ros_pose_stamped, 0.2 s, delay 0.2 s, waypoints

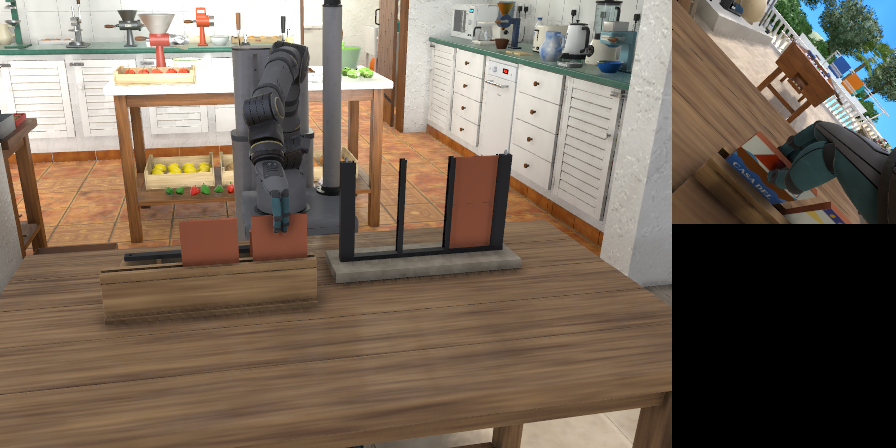R 589 -57 937, 5 0 -100, 100 0 5, 6, tips 13 27 105, 20 45 106, 6 46 106. Base. Camera 1632 -156 1339, -92 18 -36, 19 98 1
pose: {position: {x: 0.5893, y: -0.0572, z: 0.9367}, orientation: {x: 0.705, y: 0.708, z: 0.017, w: 0.018}}
gripper: {position: 0.0055}
thumb: {thumb_x: 0.0125, thumb_y: 0.0274, thumb_z: 0.1045}
index: {index_x: 0.0203, index_y: 0.0452, index_z: 0.1058}
middle: {middle_x: 0.0057, middle_y: 0.0457, middle_z: 0.1056}
base: {forward: 0.0000, left: 0.0000, turn_left: 0.000}

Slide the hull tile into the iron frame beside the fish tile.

pose: {position: {x: 0.5893, y: -0.0567, z: 0.9453}, orientation: {x: 0.705, y: 0.708, z: 0.017, w: 0.018}}
gripper: {position: 0.0000}
thumb: {thumb_x: 0.0136, thumb_y: 0.0401, thumb_z: 0.1005}
index: {index_x: 0.0193, index_y: 0.0408, index_z: 0.1038}
middle: {middle_x: 0.0049, middle_y: 0.0403, middle_z: 0.1021}
base: {forward: 0.0000, left: -0.0001, turn_left: -0.001}
